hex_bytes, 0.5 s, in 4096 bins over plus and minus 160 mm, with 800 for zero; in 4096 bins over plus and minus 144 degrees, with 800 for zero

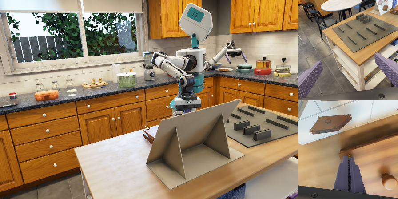R 179 459 1004, 0 100 0, -100 0 -4, 2. L 783 222 1843, -4 50 -86, -100 3 6, 128. Base. Camera 535, -2 28 96, 100 6 0

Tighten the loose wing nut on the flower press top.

8007FF8077FF801B14FFF800800800800800800000800800800
